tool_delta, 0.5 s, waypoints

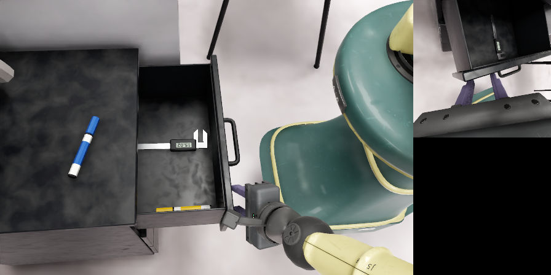R 98 668 177, -35 80 49, -6 -55 84, 36. Camera 803, 4 90 43, 100 -5 0

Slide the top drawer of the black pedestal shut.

R617501538500517500499
